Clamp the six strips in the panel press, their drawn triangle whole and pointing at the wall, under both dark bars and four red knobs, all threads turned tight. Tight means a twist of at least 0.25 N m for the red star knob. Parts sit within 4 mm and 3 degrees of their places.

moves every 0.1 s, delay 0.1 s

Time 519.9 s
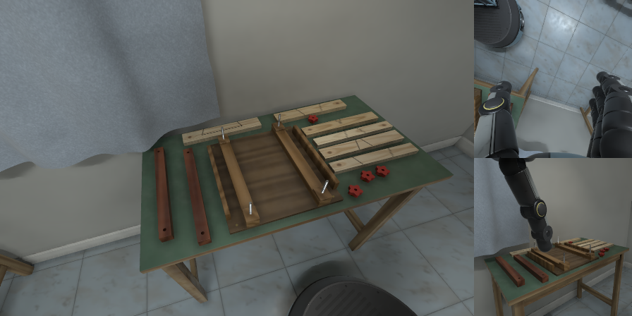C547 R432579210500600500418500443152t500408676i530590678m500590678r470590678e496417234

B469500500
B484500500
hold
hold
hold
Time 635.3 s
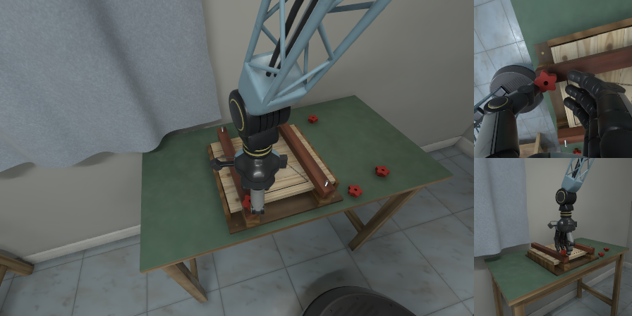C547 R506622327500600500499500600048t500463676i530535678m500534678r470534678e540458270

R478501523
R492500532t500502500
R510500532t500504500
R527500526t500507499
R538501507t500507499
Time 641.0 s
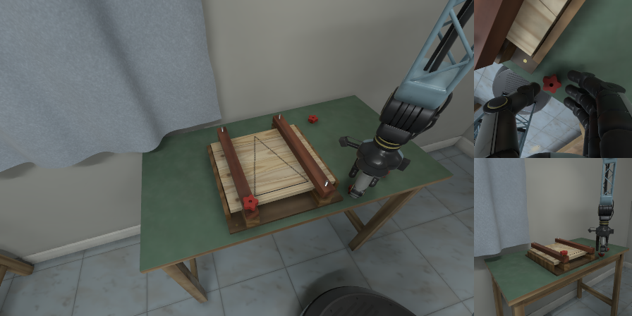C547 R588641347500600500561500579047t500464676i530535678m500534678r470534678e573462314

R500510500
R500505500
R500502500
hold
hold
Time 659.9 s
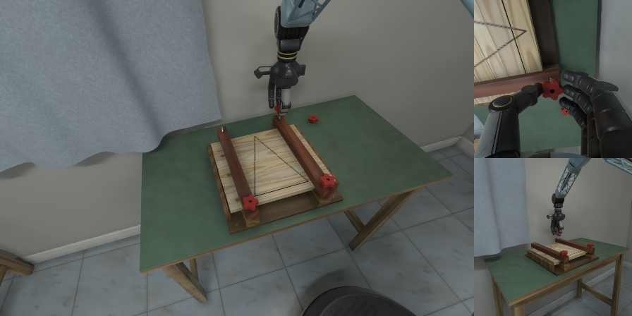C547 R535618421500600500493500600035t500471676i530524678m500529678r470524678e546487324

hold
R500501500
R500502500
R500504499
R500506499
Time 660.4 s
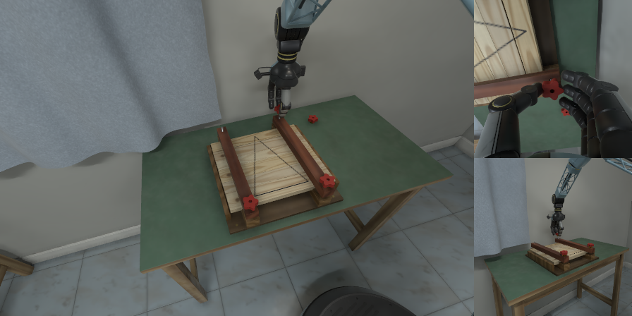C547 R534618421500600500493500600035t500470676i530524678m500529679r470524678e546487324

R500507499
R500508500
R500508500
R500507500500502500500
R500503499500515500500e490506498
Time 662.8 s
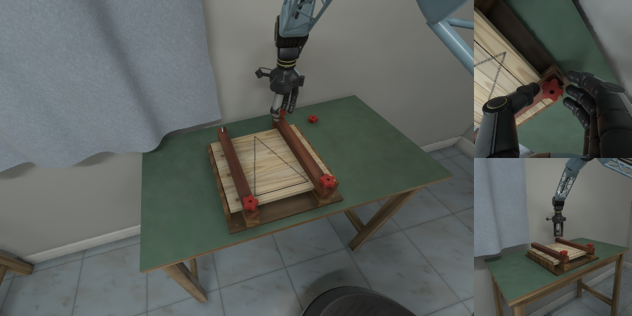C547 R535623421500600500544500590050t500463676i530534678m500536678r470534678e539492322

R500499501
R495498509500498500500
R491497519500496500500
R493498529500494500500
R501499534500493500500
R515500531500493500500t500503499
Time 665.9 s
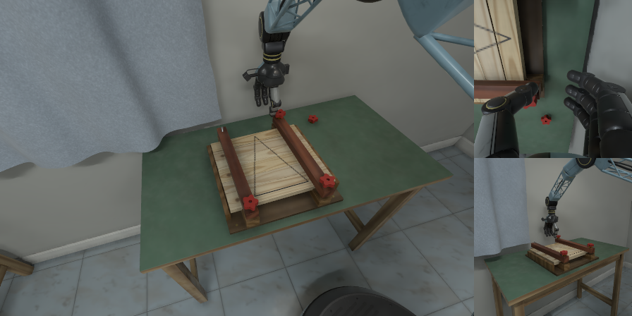C547 R525622433500600500473500596051t500460677i530534678m500534678r470535678e544500332

R534501488501492500500
R521501473501492501500t500497501
R502500466500492500500t500496501
R485500468500492500500t500495501
R471501478500492500500t500495501
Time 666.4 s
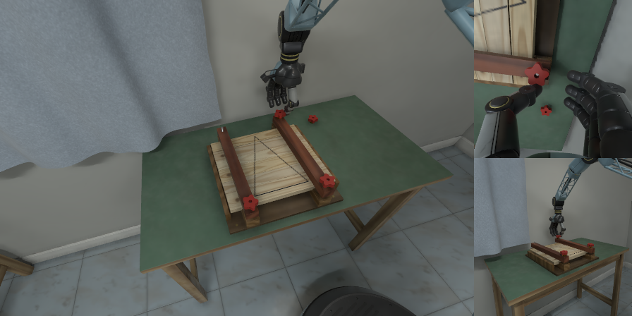C547 R538622428500600500461500592044t500467675i530534678m500534678r470535678e550492331

R463501490500493500500t500498500
R467501509500493499500
R475500523500493500500
R492500532500493500500t500504499e501525518
R510500533500493500500t500506499e509521520
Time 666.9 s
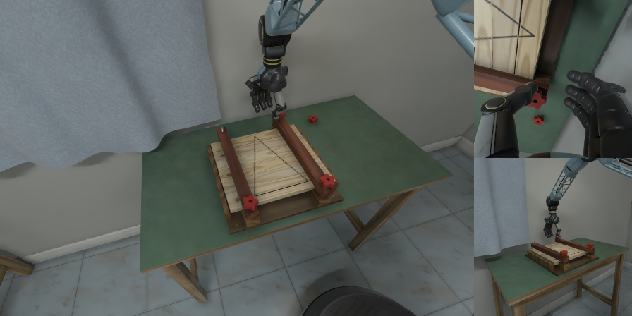C547 R523623426500600500449500586053t500458676i530534678m500534678r470535678e545494329

R528501520500492500500t500506499e516507515
R537501502500492501500e519490505
R531501482500492501500t500499501
R516501470501492500500
R498501467500492500500t500495501
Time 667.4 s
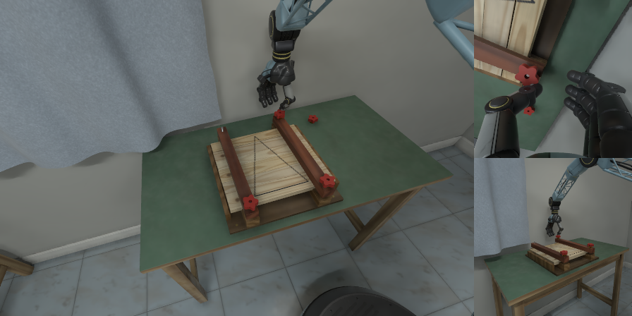C547 R534623432500600500438500578043t500468675i530534678m500534678r470535678e551495334

R484500469500493500500t500494501
R483500480t500496501
hold
hold
Rt500502500
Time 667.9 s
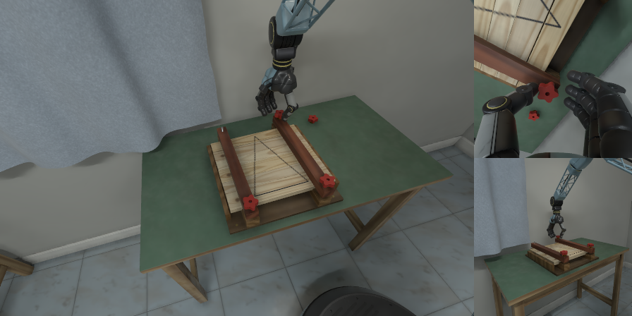C547 R531623421500600501431500572051t500461677i530534678m500534678r470535678e550487328

hold
Rt500503499
R502501498500494500500t500502499i500497500m500497500r500497500
R505503494500484500500i500496500m500495500r500496500
R507503493500483500500i500493500m500492500r500493500
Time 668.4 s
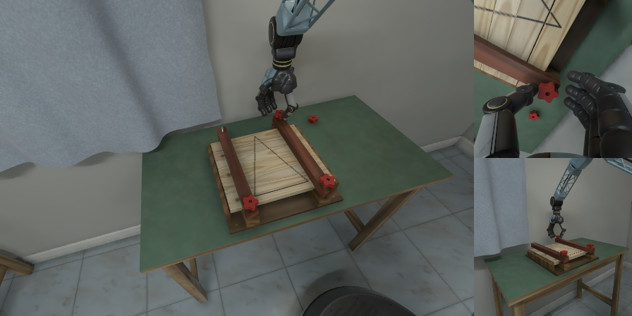C547 R531623421500600500429500570049t500462676i530534678m500534678r470534678e551487328

R505501496500490500500i500491500m500490500r500491500
Ri500489500m500489500r500489500
Ri500494500m500498500r500493500
Rt500507499i500501500m500499499r500501500
Rt500515496i500499498m500496497r500499498
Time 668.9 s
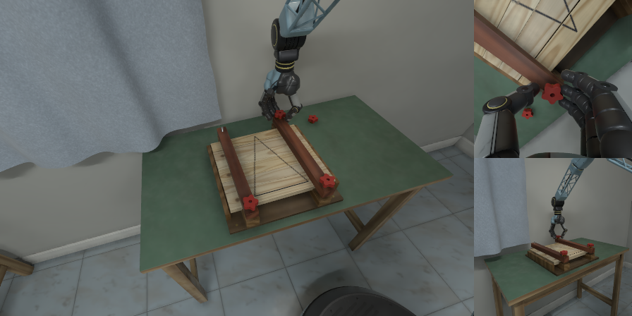C547 R533624419500600500418500557039t500463676i530522678m500524679r470522678e553485328

Rt500523493i500494497m500490496r500495497
Rt500521493i500492497m500489496r500492497
Rt500516495i500492498m500487497r500492498
Rt500515495i500494499m500485496r500494499
R499499502500509500500t500516494i500495499m500483495r500495499
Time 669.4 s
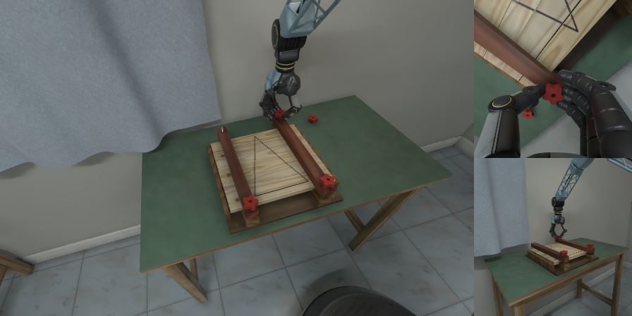C547 R534624419500600500418500558026t500476673i530516675m500525677r470517675e554485328

R498499502500526500500t500517494i500496500m500481495r500494499
R498499503500539500500t500518494i500497500e480508494
R498500504500546500500
R499500504500548500500t500519493i500498499m500480494r500494498
R500500504500549500500i500498500
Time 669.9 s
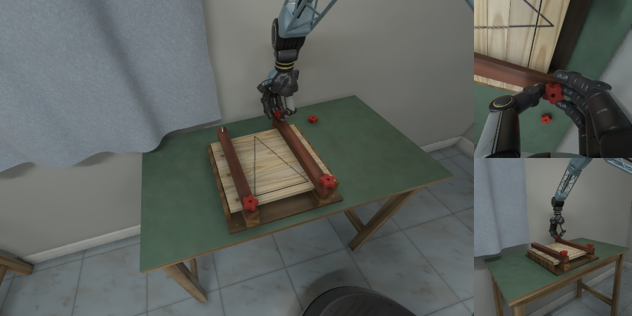C547 R533624419500600500455500589025t500476674i530510674m500524678r470515675e547488326

R501500504500549500500r500494498
R501500504500549500500e479514495
R502500504500549500500
R503500504500548500500
R503501503499547500500
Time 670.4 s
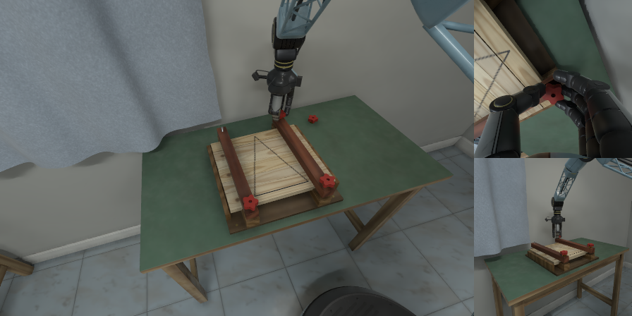C547 R532624421500600500541500591025t500476674i530508674m500524678r470515676e537494322

R504501503499547500500
R504501502500547500500e483514496
R504501501500547500500e483515495
R504501500500546500500e485514496
R504501500499543500500e488512496
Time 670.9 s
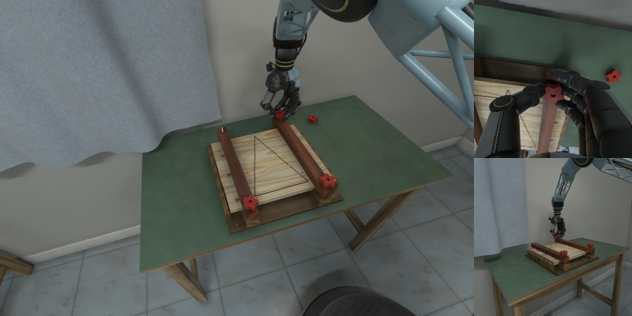C547 R534624422500600500596500530025t500476674i530508674m500524678r470515676e530500320

R504501499499529500500e492508498
R502501499500513500500t500520493m500480494r500492498
R502501499
hold
Rt500518494m500483495r500493498
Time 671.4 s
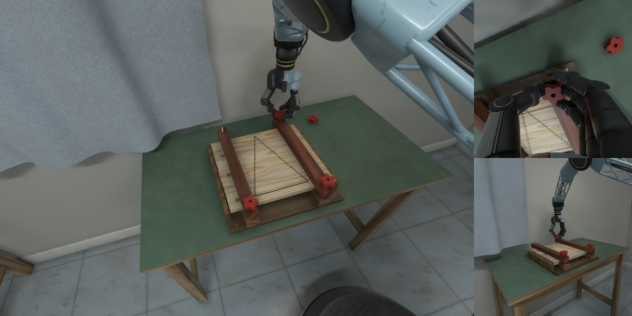C547 R534624422500600500599500489026t500475674i530508674m500524679r470516676e526504319

Rt500508498m500493498r500497499
Rt500500499m500501500r500501500
Rt500500499i500501500
Rt500500499i500502500m500501500r500501500
Rt500500499m500501500r500501500
Rt500499500i500503500m500502500r500503500
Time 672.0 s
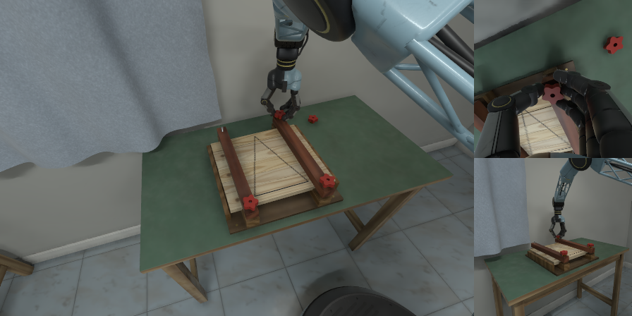C547 R535624422500600500599500488031t500472675i530510674m500526679r470517677e526504319

Rt500495500i500508501m500506499r500508500
Rt500493501i500514503m500506499r500510501
Rt500492501i500516503m500504499r500509501
R500499500t500497501m500500499r500506501
R500495500t500500501i500507502m500498500
R500490500t500503501i500504501
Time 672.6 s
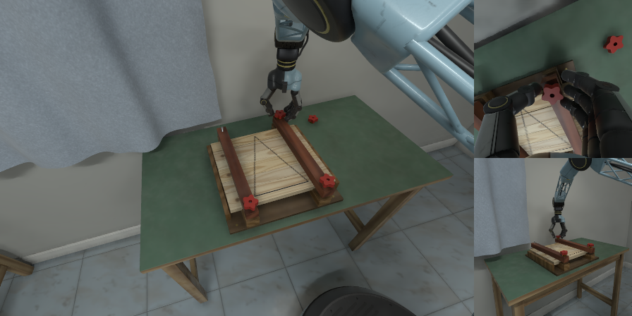C547 R535624422500600500599500488043t500465675i530525677m500531678r470527677e526504319

R503480501500498500500t500503500
R509473503500494500500t500501500i500504500m500502500r500503500
R523473509500484500500t500496500i500506500m500505500r500506501
R537481515500474500500t500496500i500505500
R548491520499467500500r500504500e533492522
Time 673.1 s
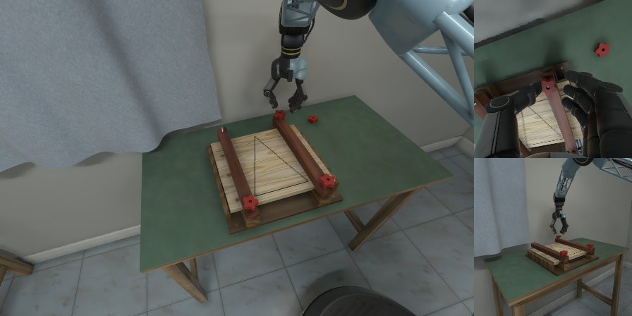C547 R539614424500600501600500499042t500466676i530531678m500531678r470531678e530497319

R553497521500464500500e536495525
R551504520500464500500e536498526
R547511518500467500500e534502525
R538524515500473500500
R528535511500480500500
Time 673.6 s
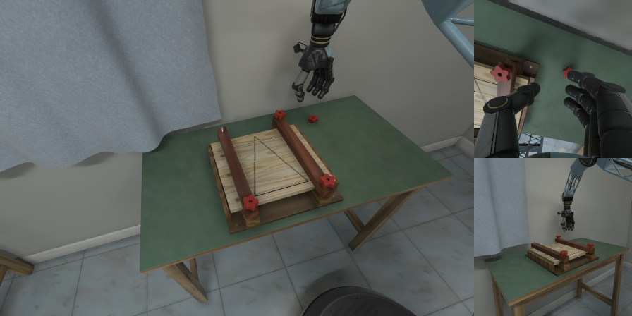C547 R564614436500600500582500558048t500463676i530535678m500534678r470535678e548495332

R520540507501485500500
R515540506501489500500
R510532504501493500500
R506521502501496500500
R502510500
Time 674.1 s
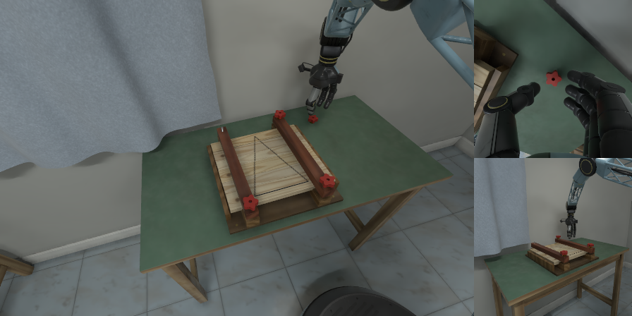C547 R574633440500600499563501577048t500463676i530535678m500534678r470535678e556504343

R501503500
R500501501500500500500
hold
hold
R500502500
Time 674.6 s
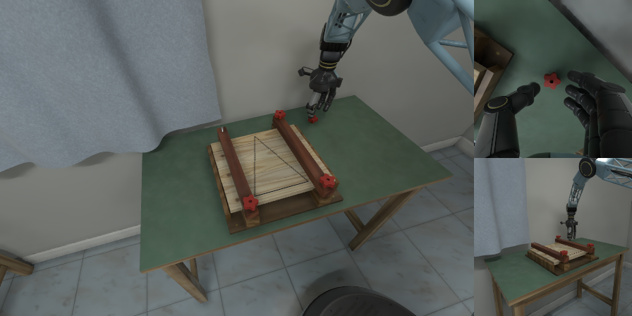C547 R575635441500600500562500578048t500463676i530535678m500534678r470535678e556506344

R501506500
R501513500
R500518499e496512504
R499520499500499500500
R499517499
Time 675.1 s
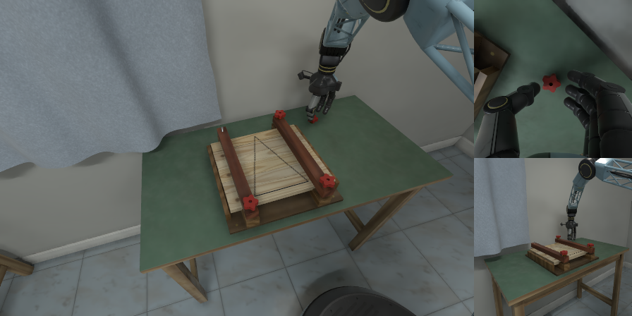C547 R575640441500600500562500578048t500463676i530535678m500534678r470535678e556509345

R501511500
R501507500
R499505500
hold
R500500500
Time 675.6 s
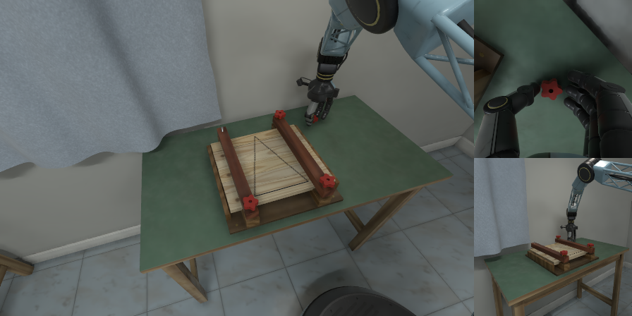C547 R575646441500600500561500579048t500463676i530535678m500534678r470535678e556512347

Rt500502500i500498500m500498500r500498500
Rt500505500i500495500m500495500r500495500
Rm500495500r500491500
Rt500505500i500495500m500495500r500496500
Rt500505500i500495500m500495500r500495500
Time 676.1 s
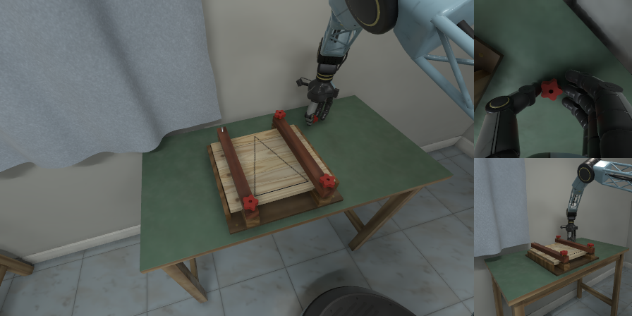C547 R575646441500600500561500579040t500467676i530530678m500530678r470529678e556512347

Rt500505500i500495500m500495500r500497500
Rt500503499i500499500m500498500r500498500
Rt500508497i500498499m500496498r500497499
Rt500513495i500496498m500492497r500495498
hold
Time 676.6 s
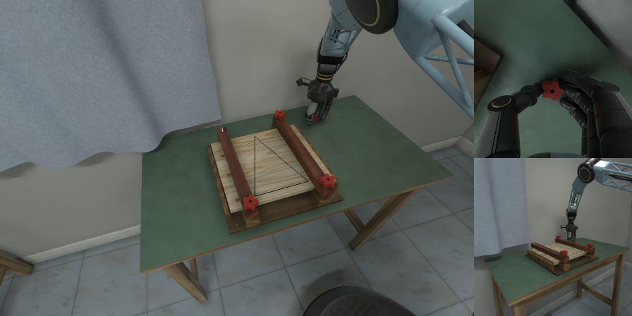C547 R575646441500600500561500579035t500471675i530526678m500530678r470525677e556512347

Rt500512497i500495499m500488497r500495499
Rt500510498
Rm500486497
Ri500498500m500484496r500498500
Rt500508498i500499500m500486497
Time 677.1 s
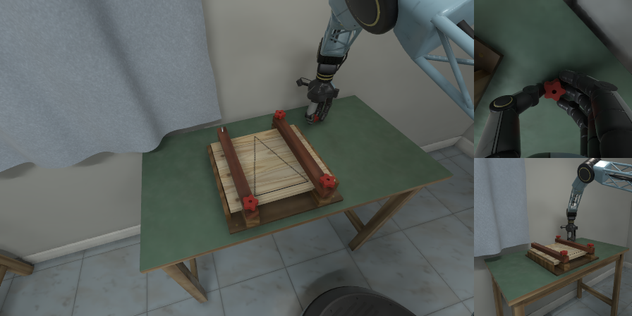C547 R575646441500600500561500579034t500474675i530520676m500532679r470519676e556512347

R500499500t500506499i500500501m500488498r500500501
R500494499t500505499i500502501m500489498r500502501
R500487499t500504499m500490498
R500474500t500503499i500503500r500503500
R500462500t500501500m500492498r500503501
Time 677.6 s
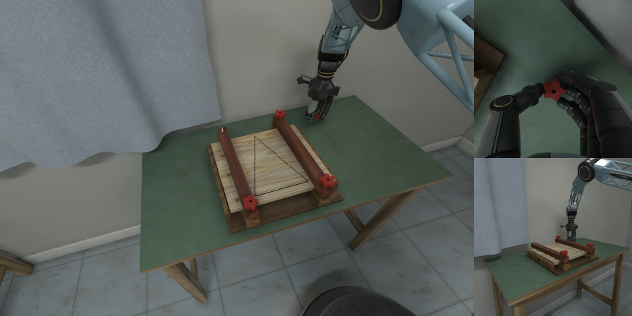C547 R575643440500600500561500579035t500473676i530521677m500531679r470520677e556511346

R499450500i500503501
R495446498500499500500m500492498
R484453495500495500500t500503499i500501500m500491498e492476482
R471465491499491499500
R455480486499486499500m500493498
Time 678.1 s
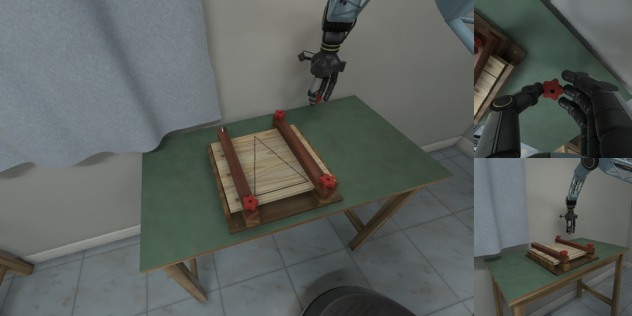C547 R571618439499600501558500582035t500471676i530524678m500530679r470523678e555497338

R445490483499483500500m500492498
R440495480499482500500t500505499i500499500
R439495481500482500500t500506498r500499499
R439495481500481500500e477495480
R440496480500481500500
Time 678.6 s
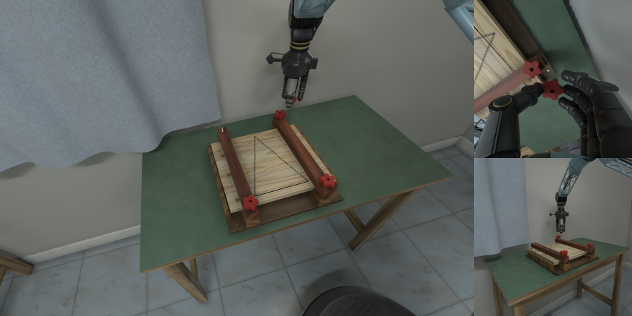C547 R542613428500600500530500595035t500471676i530523677m500529679r470522677e546490327

R439496480499482500500m500491498
R440495481500482500500t500506498i500499500
R440495481500481500500
R440496480500481501500
R440496481500482501500e482504486
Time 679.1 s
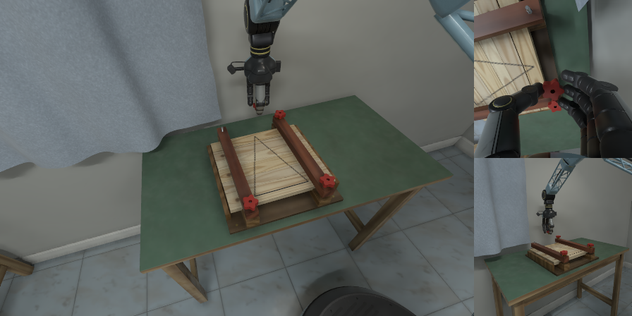C547 R511611416501600500496500600035t500472676i530522677m500529679r470521677e536489317

R441496482500482500500e480507487
R443500482499483500500e482510489
R451504484499485500500
R467512489500489501500
R479517493500493501500
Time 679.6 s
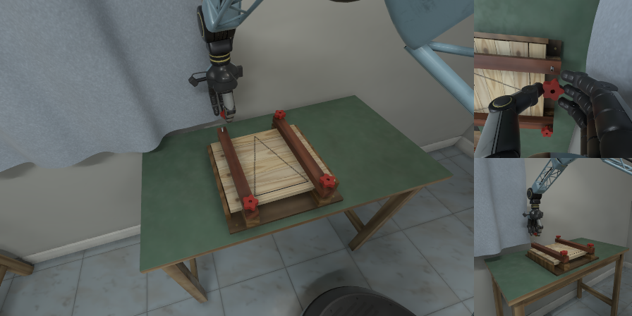C547 R483611406501600500466501594035t500472676i530522677m500530679r470521677e527493311

R491517497
R498512500
R501505500
hold
hold
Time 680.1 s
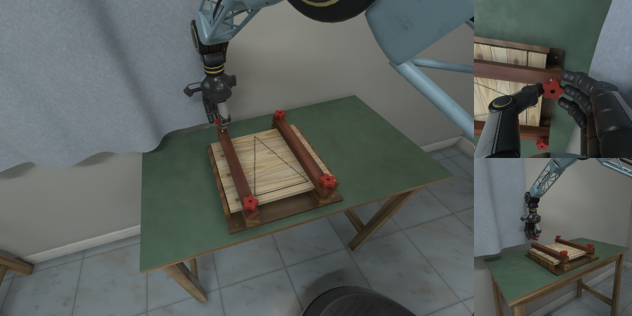C547 R479618404500600500462500593035t500472676i530522677m500530679r470521677e525497311

hold
R500501500
R500503499
R500505499
R500506499
R500507500
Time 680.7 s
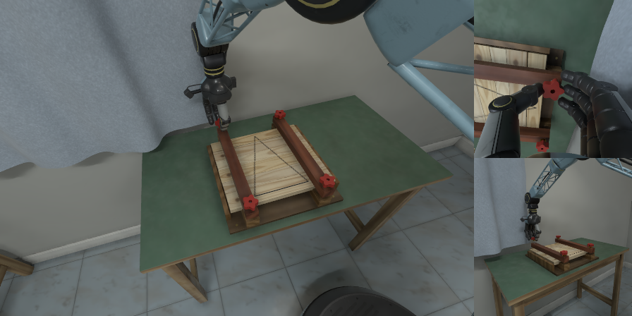C547 R479619404500600500462500593035t500472676i530522677m500530679r470521677e524497311

R500508500
R500508500t500506499m500490497
R500506500501502500500
R500503500501514500500
R500501500500528500500
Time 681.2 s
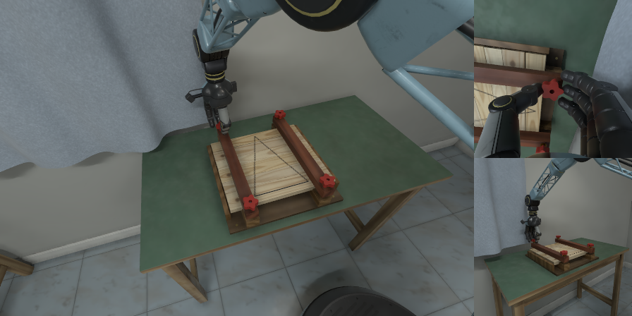C547 R479622404500600500465500594034t500471676i530522677m500528678r470521677e524499312

R500502500500535500500
R500501500500534500500
R500501500500522500500
hold
Rt500506498m500492498
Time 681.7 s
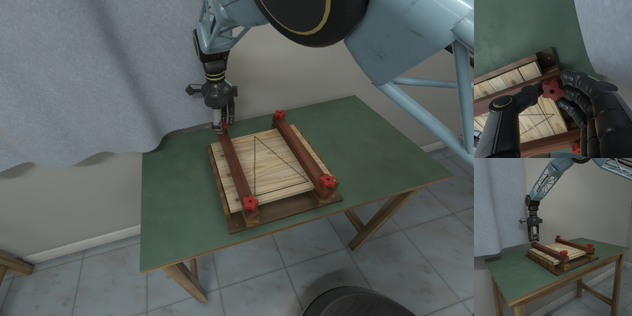C547 R480623404500600500513500599034t500471676i530522677m500529678r470521677e520501309

hold
Rt500504499m500494499
Rt500501500m500498500
Rt500499500m500501500
Ri500501500r500501500
Rt500499500i500502500m500501500r500502500
Rt500499500m500501500
Rt500497500i500504500m500503500r500504500
Rt500493500i500509501m500507500r500509501
Rt500493500i500509501m500506500r500510501
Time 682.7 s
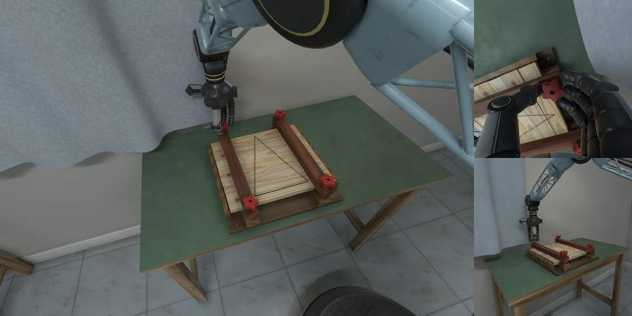C547 R479623404500600500513500599039t500469676i530524677m500531678r470524677e520501309

Rt500496500i500507501m500503500
Ri500504500m500499499
Rr500502500
R499500501e497503499
R492498508500498500500i500501500m500499500
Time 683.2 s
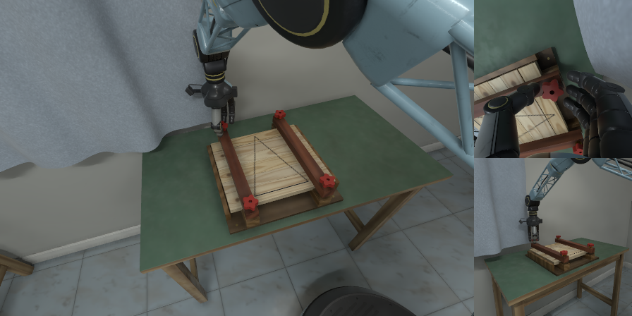C547 R479623404500600500513500599049t500463676i530534678m500535678r470533678e520501309

R485496515500496500500
R485497526500495500500r500501500
R492499532500494500500t500502499
R507500534500493500500t500504499
R522500528500492501500t500505498
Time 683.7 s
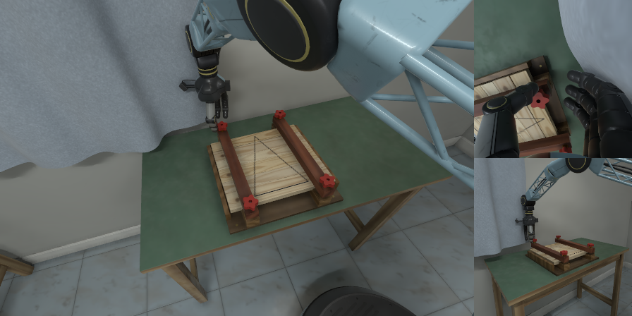C547 R473622413501600500506500600052t500459677i530534678m500534678r470534678e520511316

R533500510500492501500t500506498
R536500490500492500500t500503499
R521499473501492500500t500499500e500468479
R503500466501492500500t500497501e494473474
R486501470500492500500t500495502
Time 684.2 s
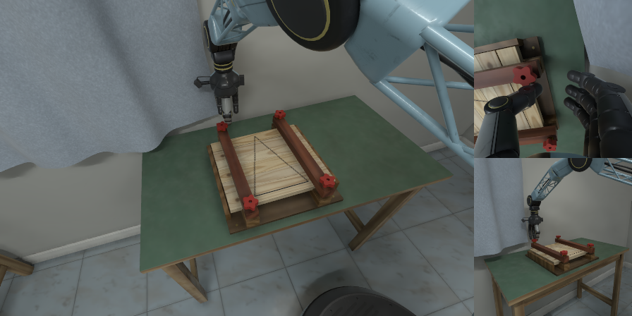C547 R485622416500600500494500600043t500468674i530534678m500534678r470535678e525505318

R471500478500492500500t500494502
R463501493500493500500t500495502
R463501507500493500500
R477501523500493500500t500502500
R492500532500493500500t500503499
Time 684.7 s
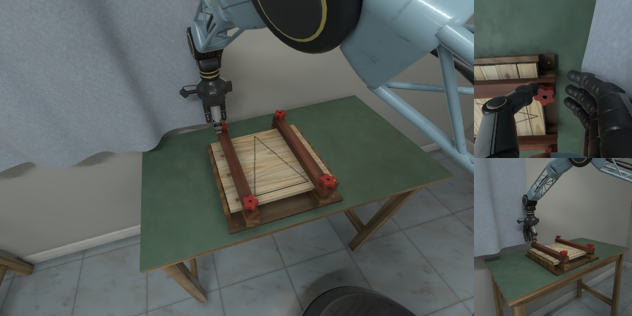C547 R473622407500600500479500598052t500459677i530534678m500534678r470535678e521505313

R510500531500493500500t500505499
R527500524500493500500t500506499
R538500506501492500500
R534501486500492501500e507469488
R516500470500492501500
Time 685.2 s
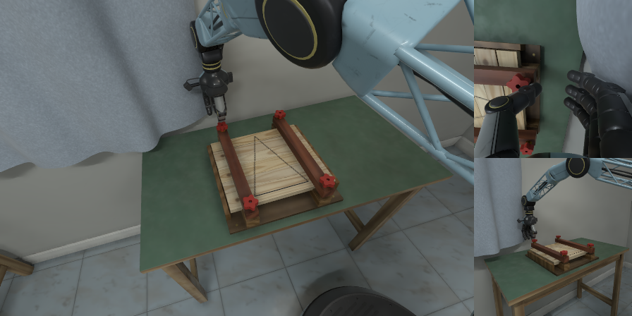C547 R478622419501600500468500595044t500467675i530534678m500534678r470535678e525511322

R498501465500492500500t500496500
R482500470500492499500t500495501
R469500479500493499500t500495501
R463500496500493500500
R468500511500493500500
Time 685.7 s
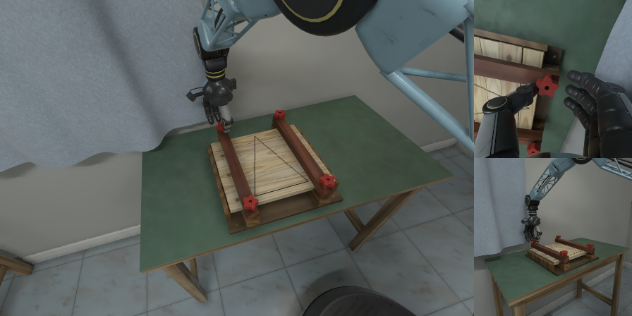C547 R477622406500600500455500589051t500461676i530534678m500534678r470535678e524501314

R481501526500493500500
R495501533500493500500t500504499
R515500530500492501500t500505499
R532500519501492501500t500505499
R537500499501492501500
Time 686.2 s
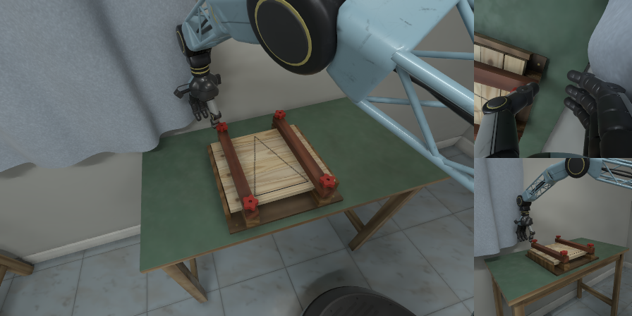C547 R468623416501600499444501583046t500465675i530534678m500534678r470535678e523514322

R529501480500492500500t500497501e505468485
R511501468500492500500t500496501
R494500465500492500500t500495501
R479500471500493500500t500495501
R468500481500493500500
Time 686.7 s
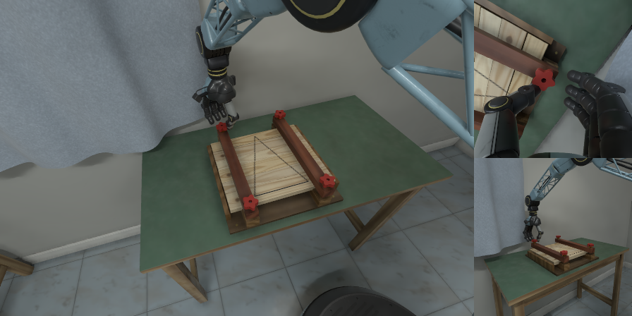C547 R480623409500600500433500574047t500464676i530534678m500534678r470535678e527500317

R465500499500493500500
R470500515500493500500
R484501528500493500500t500504499
R500500534500493500500t500506499
R521500528500492500500t500506499
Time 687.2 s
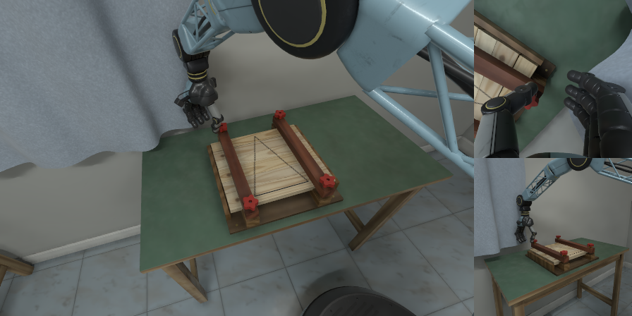C547 R465623408500600500424500565052t500459676i530534678m500534678r470535678e523509318

R535501514500492501500
R535500492501492501500e511471493
R525500476501492500500t500496501e504466482
R507500467500492500500t500495501
R493500467500493500500t500494501
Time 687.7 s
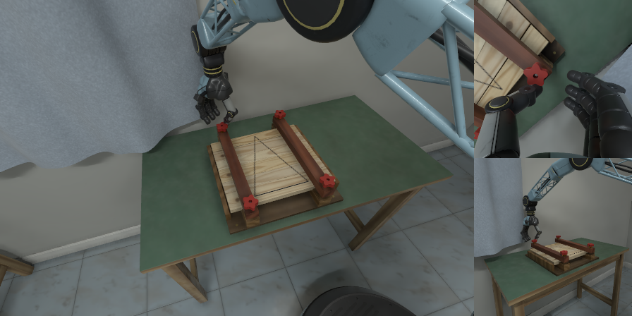C547 R478623412500600500416500554043t500468675i530534678m500534678r470535678e528504321

R490500477
R493500489
Rt500501500
R500500500
Rt500502500
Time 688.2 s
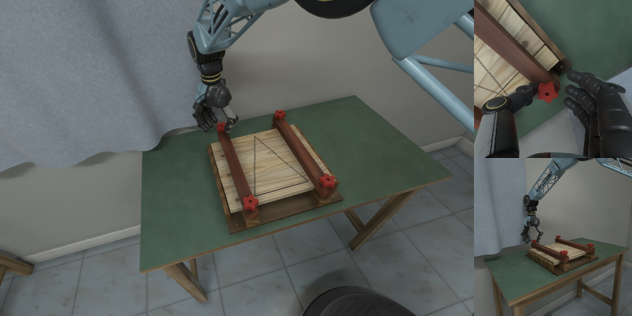C547 R476623403500600500413500549050t500461676i530534678m500534678r470535678e527498315

Rt500503500
R501500499500497500500t500501500i500498500m500498500r500498500
R506502497500488500500i500495500m500496500r500496500
R509503495500482500500i500493500m500493500r500493500
R507501497500488500500i500491500m500491500r500491500
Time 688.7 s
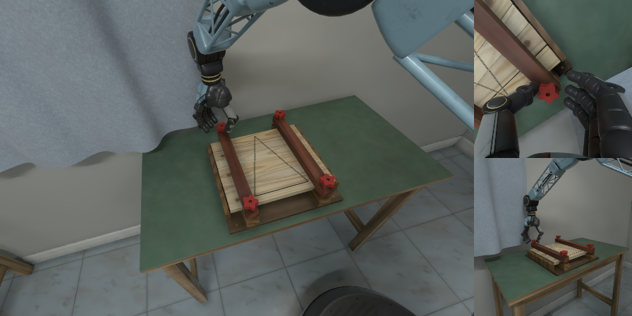C547 R477623402500600500409500542048t500461676i530533678m500533678r470533678e528497315

Ri500490500m500490500r500490500
Ri500490500m500490500r500489500
Rt500507499i500499500m500499500r500500499
R502500500t500515496i500498498m500497498r500499498
Rt500523493i500495497m500493496r500496497
